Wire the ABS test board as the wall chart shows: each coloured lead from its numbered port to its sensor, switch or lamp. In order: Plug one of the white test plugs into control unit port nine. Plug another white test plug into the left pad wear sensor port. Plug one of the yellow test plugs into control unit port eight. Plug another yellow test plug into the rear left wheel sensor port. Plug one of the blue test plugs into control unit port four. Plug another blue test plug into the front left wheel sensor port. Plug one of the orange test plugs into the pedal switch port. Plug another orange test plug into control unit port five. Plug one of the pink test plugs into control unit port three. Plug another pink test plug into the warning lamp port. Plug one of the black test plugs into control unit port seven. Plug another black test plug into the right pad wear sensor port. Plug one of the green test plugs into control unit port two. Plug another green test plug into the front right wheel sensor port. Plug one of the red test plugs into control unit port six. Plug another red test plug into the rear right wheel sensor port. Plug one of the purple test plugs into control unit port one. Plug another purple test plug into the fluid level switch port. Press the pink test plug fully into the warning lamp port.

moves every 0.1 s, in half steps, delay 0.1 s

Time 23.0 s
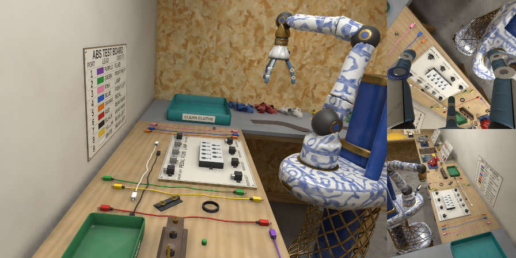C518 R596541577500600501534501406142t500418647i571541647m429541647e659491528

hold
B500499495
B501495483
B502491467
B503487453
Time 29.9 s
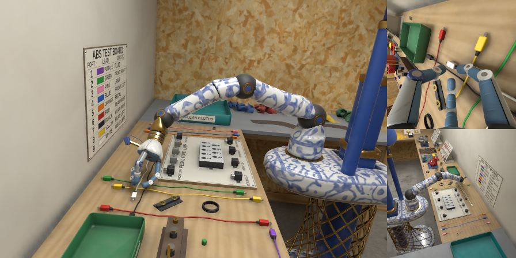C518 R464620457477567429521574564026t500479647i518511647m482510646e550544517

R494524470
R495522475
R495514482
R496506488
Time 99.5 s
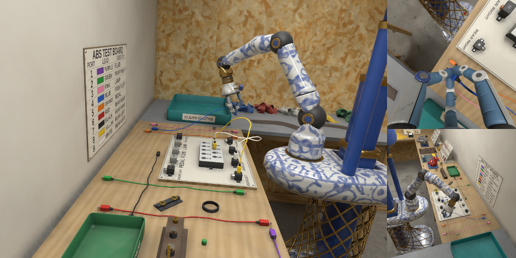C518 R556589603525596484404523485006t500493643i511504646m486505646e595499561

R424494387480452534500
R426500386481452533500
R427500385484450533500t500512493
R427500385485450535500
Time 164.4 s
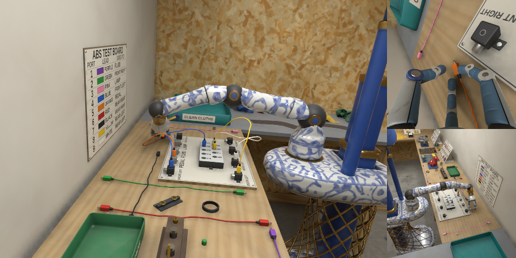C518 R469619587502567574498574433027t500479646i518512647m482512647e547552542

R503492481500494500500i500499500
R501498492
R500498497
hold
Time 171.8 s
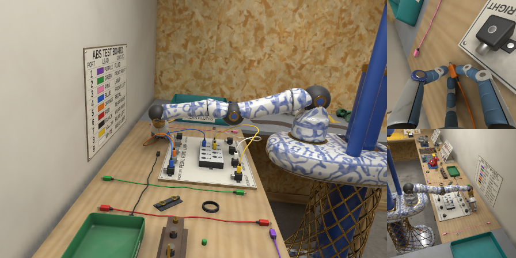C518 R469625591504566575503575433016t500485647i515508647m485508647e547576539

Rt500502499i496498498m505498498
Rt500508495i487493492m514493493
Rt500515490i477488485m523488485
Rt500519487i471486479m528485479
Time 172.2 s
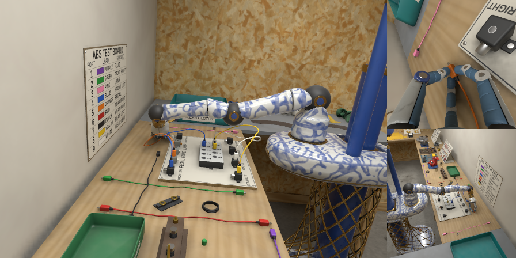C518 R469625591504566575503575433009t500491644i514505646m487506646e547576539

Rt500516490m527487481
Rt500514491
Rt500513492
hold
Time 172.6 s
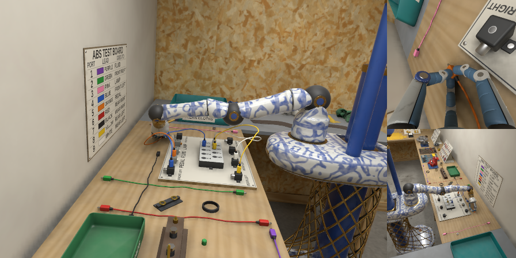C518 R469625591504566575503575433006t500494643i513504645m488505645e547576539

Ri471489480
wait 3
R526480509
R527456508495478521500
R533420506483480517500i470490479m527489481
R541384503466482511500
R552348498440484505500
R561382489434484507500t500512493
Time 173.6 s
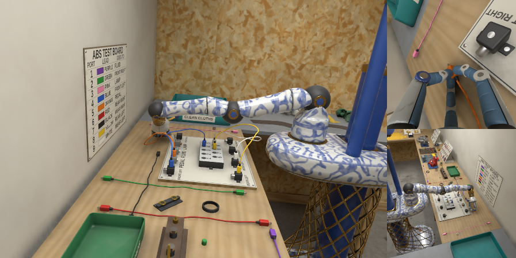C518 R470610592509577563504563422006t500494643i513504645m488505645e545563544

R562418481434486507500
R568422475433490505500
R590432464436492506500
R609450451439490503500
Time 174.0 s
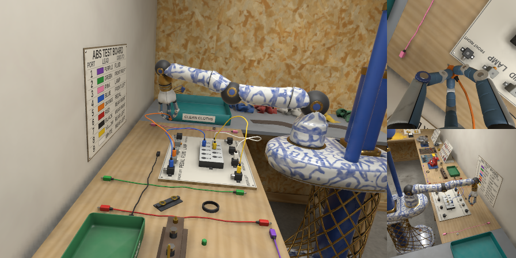C518 R481594587515597517511515402006t500494643i513504645m488505645e547554554

R624472440449490511500
R637490434460490520500t500511493i469490478m528489481
R675498422461492525500
R718498407459496529500
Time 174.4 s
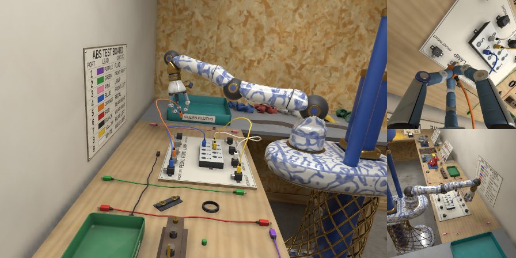C518 R491591578523595479518475405006t500494643i513504645m488505645e549553563

R741488405453504540500
R759482410448512548500
R757494418459520553500
R747510421478528552500t500510494i468491477m528489480
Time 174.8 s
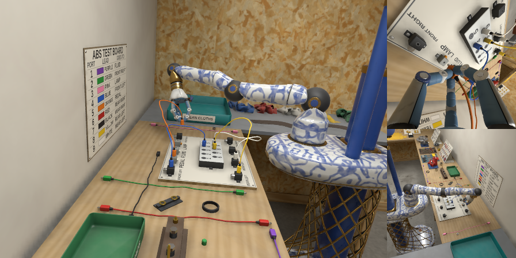C518 R494599574519579442524439425006t500494643i513504645m488505645e552558570

R742530417485530549500
R725510424
R719496418521534541500
R719508419m529489480
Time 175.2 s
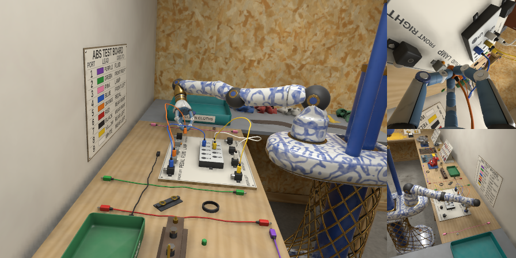C518 R497608573517569430527428436006t500494643i513505645m488505645e554565573

R718512421
Rt500509495
hold
Ri467491476
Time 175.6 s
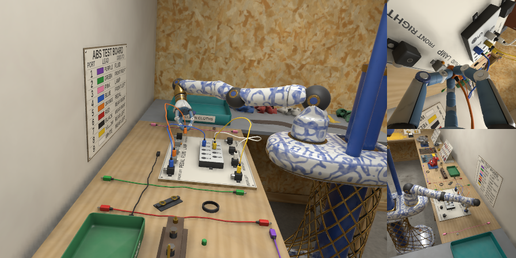C518 R497608573517569430527428436006t500494643i513505645m488505645e554565573

hold
hold
R500500500500500500500
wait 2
Rm530489479
Rt501508495
R500498500
R498496501
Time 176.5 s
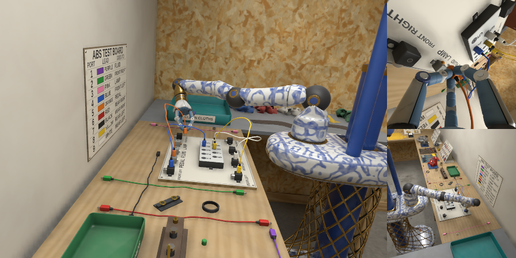C518 R497608573517569430527428436006t500494643i513505645m488505645e554565573

R496492501t501508496
R493492500t501508496
R493492500501502502500t501508496e503480508
R493494500t501508496e501488504
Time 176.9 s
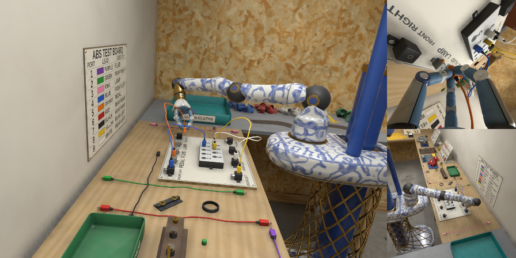C518 R495606573517569430527429435006t500494643i513505645m488505645e555559575

R492494499504502502500t501508496e498496497
R493490497t501508496e493512486
R493492497t501508496e498496497
R493494497501502502500t501507496i466491475m530490479e507466517
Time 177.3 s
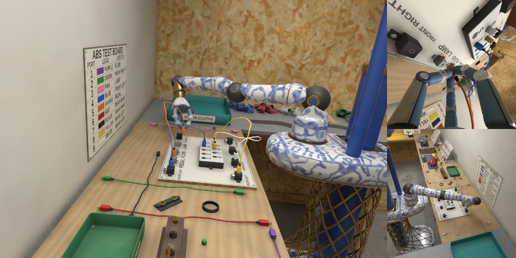C518 R494605573515571431527430434006t500494644i513505645m488505645e554559575

R493490500t501507496e504474509
R493492500504502502500t501507496e500488500
R493494497503502500500t501507496i467492476e506466513
R497488495504504502500t501507496e517432527
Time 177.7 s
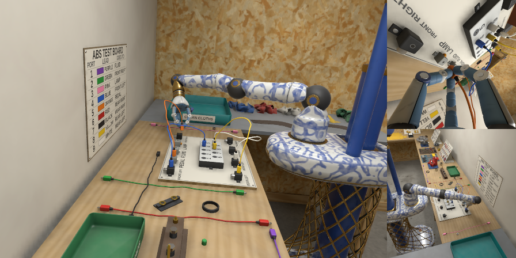C518 R492603572514572432527432432006t500494643i513505645m488505645e556552577

R504486495504506502500t501507496e526412531
R511486492505508504500t501507496
R519486489505508504500t501506496
R531492488505508504500i466492475
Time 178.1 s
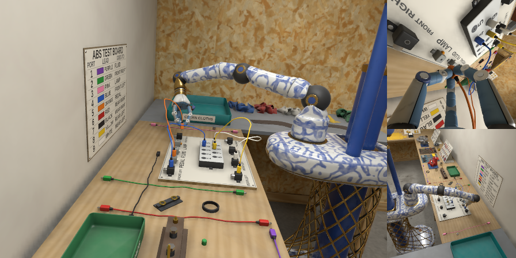C518 R494601570509575434525434429006t500494643i513505645m488505645e562534583

R539492485505508504500t501506497
R546494485507508503500t501506497
R549498486506510501500t501506497
R551502486504510502500t501506497e542436500
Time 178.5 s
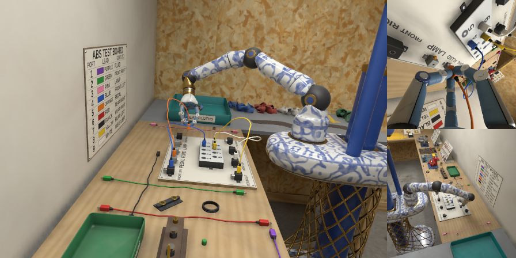C518 R503600567503578437521438425006t500493643i513505645m488505645e572517587

R554504487504508502500t501506497
R554504487504508499500t501506497m530491479
R548504489503506500500t501506497
R542504490503506500500t501506497
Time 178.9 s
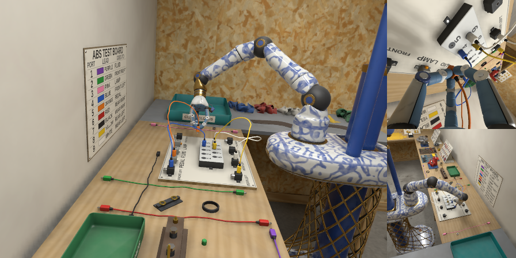C518 R515601564498579439517440422006t500493643i513505645m488505645e581505586

R536506492t501506498m530491480
R527506493502502499500t501505498
R518506497500502500500
R509504499500502500500t501505497
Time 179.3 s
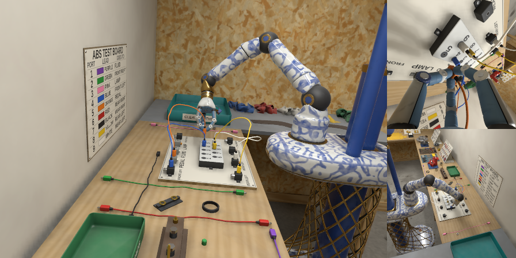C518 R521603563496580440515441420006t500493644i513505645m488505645e585502586

Rt501505497
Rt501505497
Rt501505497
Rm531491479
R500504497t501505498
R500510497503500500500t501505498
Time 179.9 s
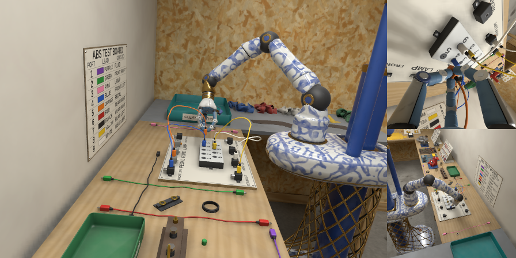C518 R521603563496580440515441420006t500493643i513505645m488505645e585502586

R499516498506500501500t501505498m530492480
R499520498t501505498
R499520498503500500500m531492479
R500516500
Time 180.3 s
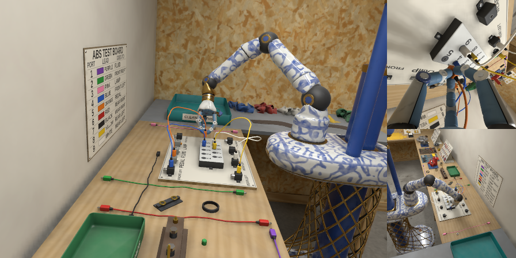C518 R521607562496581442515443419006t500493644i513505645m488505645e584503586

R500514500t501504497
R500512500t501504498m530492480
R500514500t501504498
R500518500t501504498i466492474
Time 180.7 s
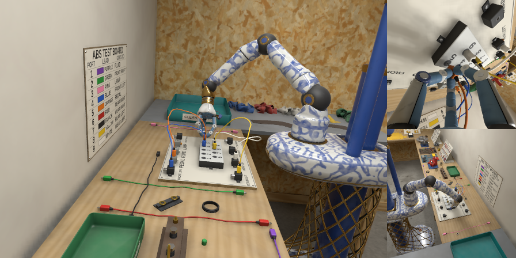C518 R521610562496582443515444419006t500493644i513505645m488505645e583505587

R500522500t501504498
R500526500
R500524500t501503499m531492480
Rt501503499i467490475
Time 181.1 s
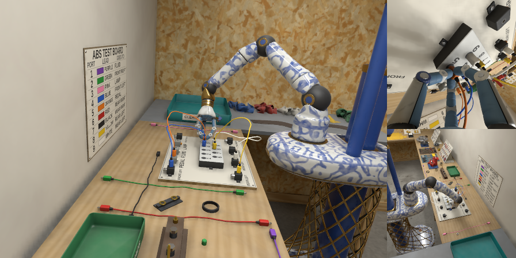C518 R521614562496582442515443419006t500495643i512507645m487506645e582507588

R502510499t500513491i474484481m527485481
R502502499
R502498499t500512492
Ri473486481m527487481
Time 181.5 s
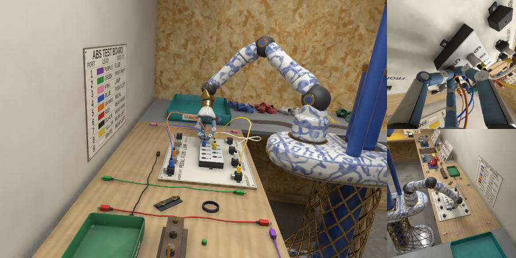C518 R521613562496582443515444419005t500496642i512506645m487505645e582506588

hold
R500500500
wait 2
Rt500506496i485493492m515494492
Rt500499500i499500500m501500500
Ri501500500m499500500
Rt500499500i501501500m499501500
Rt500498500i501501499m499501499
Rt500497500i502501499m499501499
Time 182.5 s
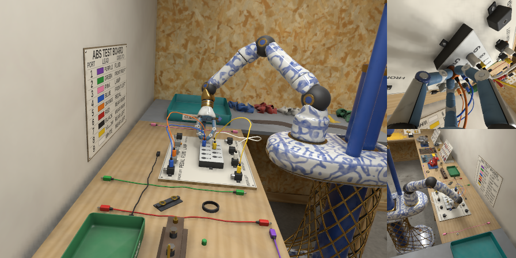C518 R521613562496582443515444419010t500494643i515507646m485506645e582506588

Rt500489502i505503500m496504500
Rt500489503i505503501m495506501
Rt500490503i502502501m496504501
Rm499501501
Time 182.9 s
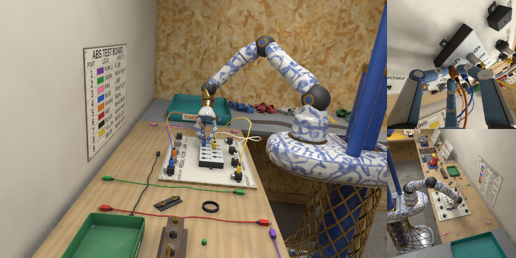C518 R521613562496582443515444419025t500482645i519510646m480511646e582506588

Rm501500501
R500498500t500496502
R500488507
R501472519t500495502
R503450529t500498500
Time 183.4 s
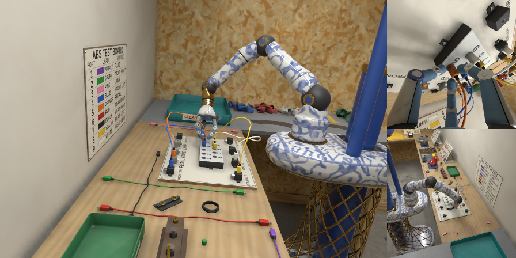C518 R521610564496582443515444419027t500478647i518510646m481511647e583505588

R504432537t500500499
R504414541500500497500
R504396541501504492500t500501500
R510410546507514478500
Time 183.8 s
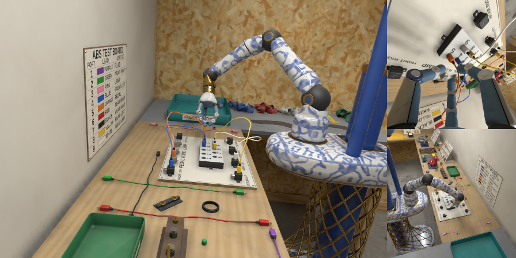C518 R522592573497583444512445418027t500478646i518510646m481511647e589497585

R524448556516526460500
R535480564524534447500
R538494569529538443500
R539498570531540447500
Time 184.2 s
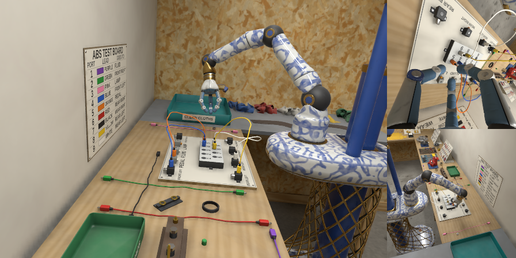C518 R529585587514589456475461412026t500478647i518510646m481511647e586495580

R542500571535540449500
R542502571539540451500
R539504570542540451500
R539510570544540455500
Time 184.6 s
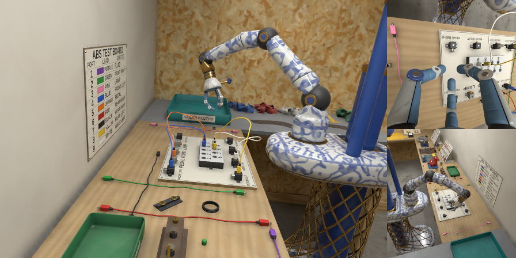C518 R538585603536589473440499420026t500478647i518510646m482511647e579499578

R539518570548540457500
R541528569550538460500
R540540567553536461500
R540552567555536464500
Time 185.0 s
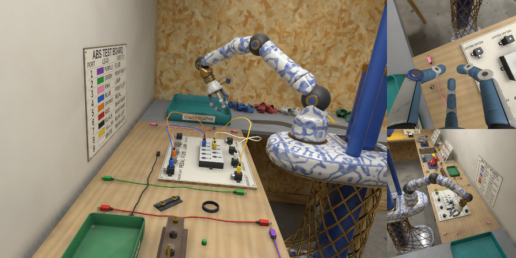C518 R547591618556582490427544448026t500478647i518510646m482511647e571508577

R537558567558534467500
R538564561554528472500
R535574551546520478500
R531576534531512486500
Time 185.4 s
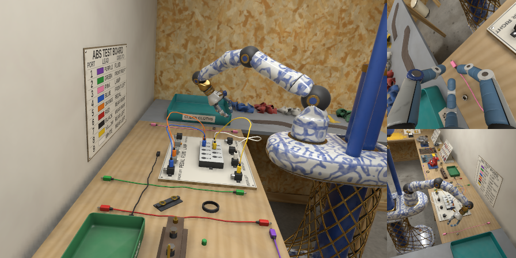C518 R556604631571570504431571486026t500478647i518510646m482511647e563522579

R523570516516506491500
R515556504
R508538501
R506522501
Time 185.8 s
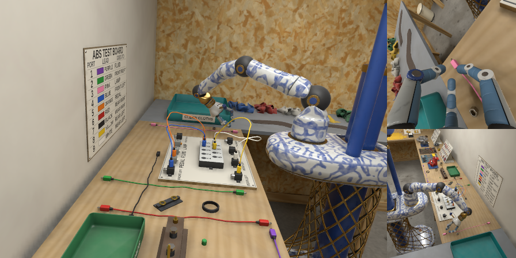C518 R560616634574567507434575493026t500478647i518510646m482511647e561531580

hold
hold
hold
hold
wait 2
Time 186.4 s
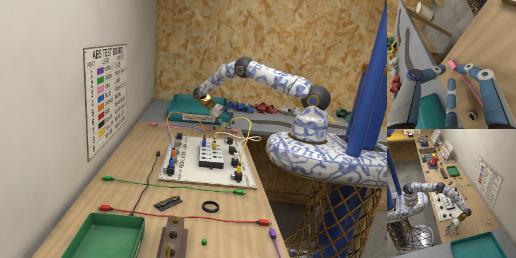C518 R560617634574567507434574493026t500478647i518510646m482511647e561531580

hold
R500504500
hold
R500502500
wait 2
R507506503
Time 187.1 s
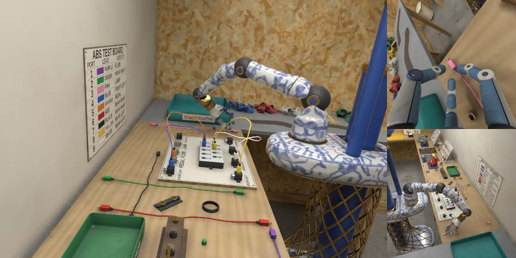C518 R560618634574567507434574493026t500478647i518510646m482511647e561531580

R514514502501498502500
R522520504
R525522504500498500500
R525524504500498500500
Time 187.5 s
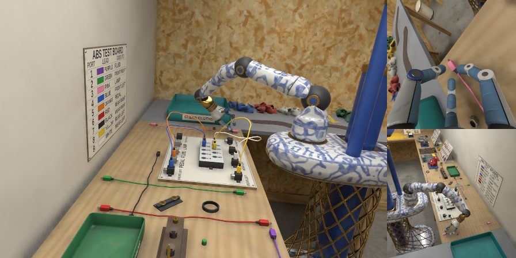C518 R564621634574567508433574492026t500478647i518510646m482511647e561531581

R522520504
R517512503
R511508502
hold
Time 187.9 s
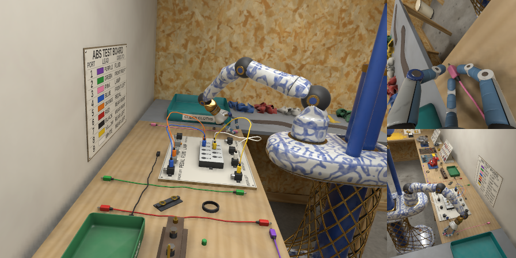C518 R568625635574567509433574492026t500478647i518510646m482510646e562531582

Ri501502501
hold
R502502499m499503501
Rt500503500i498501501m501501501
Rt500505500i496499501m504499501
Rt500505500
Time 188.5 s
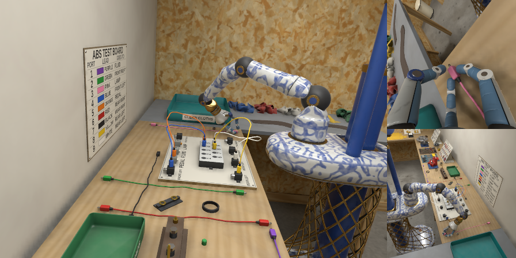C518 R568625635573567509433574492020t500482647i516508647m484508647e562531582

Rt500505500i495499500m505498500
Rt500505500i495498500m505498500
Rt500505500i499501500m501501500
Rt500501499i497500499m503500499
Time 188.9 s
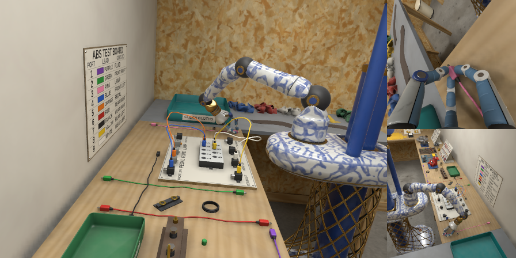C518 R568626635573567509433574492013t500487647i514506647m486506647e562531582

Rt500505497i490496495m510496495
Rt500512492i480490488m520490488
Rt500519488i471485479m529485479
Rt500517489i471486478m529486478
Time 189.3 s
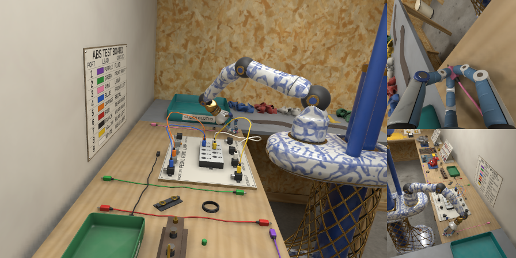C518 R568626635574567509433574492007t500493643i513504646m488504646e562531582

Rt500515491i471487479
Ri471488479m528488479
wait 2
R500476500
R500450497501500502500
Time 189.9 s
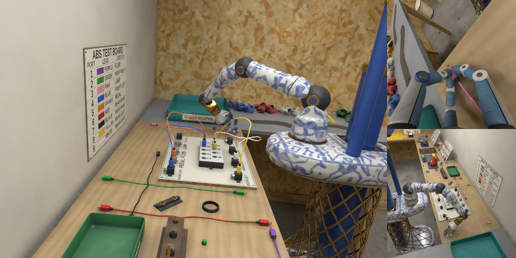C518 R568625635574567509433574492006t500493643i513504646m488504646e562530581

R493430483507506510500
R484416467514512520500i470489478m529488479
R477406446520520535500
R467400425525528546500
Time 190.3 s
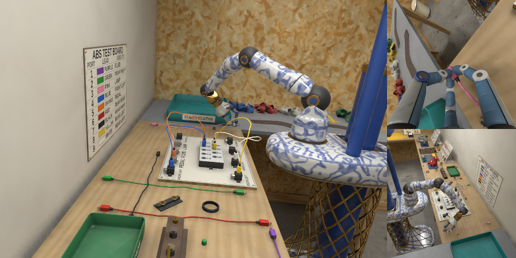C518 R566609630566574510425566501006t500493643i513504646m488504646e567509573

R464400413527536552500t500513492m529489479
R458406405525542553500
R453428394525546546500
R446454384525550536500
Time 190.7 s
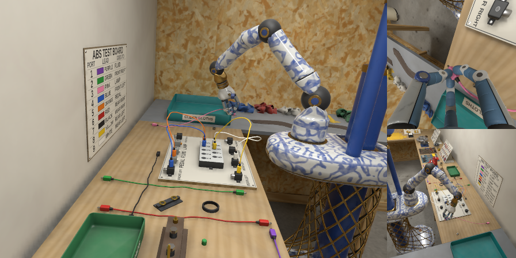C518 R556589611537592514411530534006t500494643i513504646m488504646e584483554

R439478377523554530500
R438494373523556526500
R438498373522556524500i469490478m530489479
R438498373519554523500
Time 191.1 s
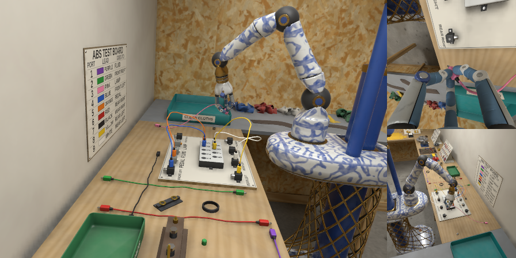C518 R543585584522595520429502570006t500494643i513504646m488504646e588478539

R439500374517554525500
R439502374518554526500
R439500374517554527500t500512493i468490477m530489478
R442502377519554528500
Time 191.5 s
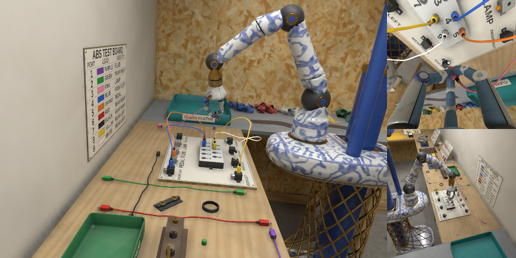C518 R529585557514595527464480591005t500494643i513504646m488504646e587479525

R450514393533546526500e477534404
R462532414546536521500
R479558449550522512500
R491580484542510505500
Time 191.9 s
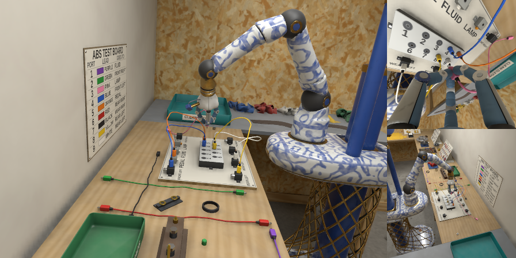C518 R520590536509587548498452588005t500494643i512504646m488504646e579491503

R498580501526504502500
R501570502t500511494m531489477
R501550502
R501532502
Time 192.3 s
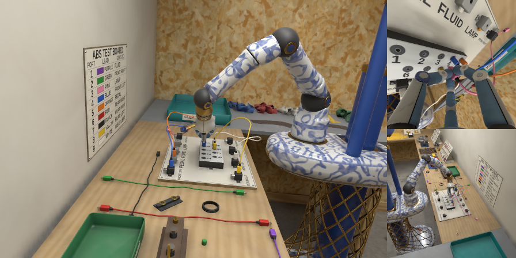C518 R520606536510578561501438579006t500494643i513504646m488504646e573503494

R501516502
hold
hold
R500498500
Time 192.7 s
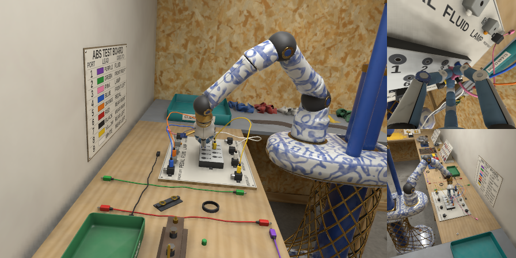C518 R520609536510579561501439579006t500494643i513504646m488504646e572504494

hold
hold
Rt500510495m531490478
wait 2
R503502500497500502500
